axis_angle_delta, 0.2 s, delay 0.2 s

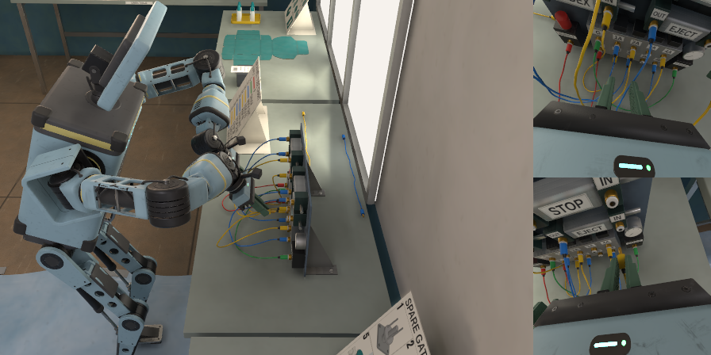R 560 -138 218, 64 -1 -77, -1 -100 0, 12. L 510 26 199, 65 0 -76, 0 -100 0, 26. Base. Camera 536 -1289 1218, 2 80 -61, 100 -1 1

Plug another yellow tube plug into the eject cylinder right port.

right position: 1.8 0.1 -2.2; rotation: 0.64 -0.23 0.73 0.3; gripper: 0.0
left position: -0.3 1.1 -0.9; rotation: 0.76 0.31 0.57 0.2
base: 0.0 0.0 0.0
